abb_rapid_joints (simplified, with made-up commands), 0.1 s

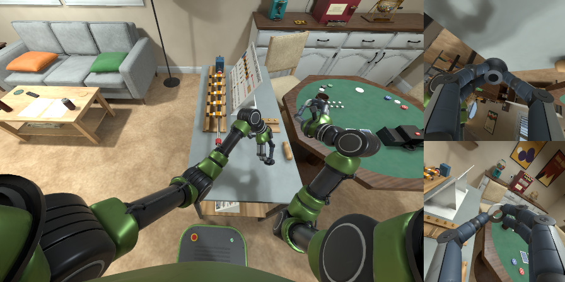R joints 29 10 139 48 -99 38, 581 -346 1131, 98 -13 -12, -3 -80 60, 20, tips 0 -17 144, 12 21 146, -12 20 147. L joints -36 35 74 36 -82 -167, 471 -244 901, -59 -33 -74, 67 -70 -23, 21, tips 0 20 145, 12 -17 146, -12 -20 147. Torso joints 548. Base. Camera 106 2 1543, 57 4 -82, 6 -100 0
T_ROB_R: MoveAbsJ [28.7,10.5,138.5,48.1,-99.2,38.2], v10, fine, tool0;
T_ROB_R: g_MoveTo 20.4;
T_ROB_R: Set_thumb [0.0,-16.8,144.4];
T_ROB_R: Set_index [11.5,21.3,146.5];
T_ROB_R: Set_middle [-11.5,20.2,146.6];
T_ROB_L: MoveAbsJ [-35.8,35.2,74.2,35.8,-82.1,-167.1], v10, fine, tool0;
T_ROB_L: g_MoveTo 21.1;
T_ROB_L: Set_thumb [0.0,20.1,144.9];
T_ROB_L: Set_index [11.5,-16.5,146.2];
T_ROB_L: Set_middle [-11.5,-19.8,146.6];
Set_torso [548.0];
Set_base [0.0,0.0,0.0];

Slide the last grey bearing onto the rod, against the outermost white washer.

T_ROB_R: MoveAbsJ [17.2,-0.3,139.2,36.2,-85.7,34.3], v500, fine, tool0;
T_ROB_R: g_MoveTo 5.4;
T_ROB_R: Set_thumb [0.0,-10.6,142.6];
T_ROB_R: Set_index [11.5,14.2,144.4];
T_ROB_R: Set_middle [-11.5,13.4,144.4];
T_ROB_L: MoveAbsJ [-25.8,33.6,73.8,52.8,-90.8,-166.8], v800, fine, tool0;
T_ROB_L: g_MoveTo 6.4;
T_ROB_L: Set_thumb [0.0,12.6,142.4];
T_ROB_L: Set_index [11.5,-10.6,144.2];
T_ROB_L: Set_middle [-11.5,-11.9,143.7];
Set_base [-0.1,0.1,0.0];
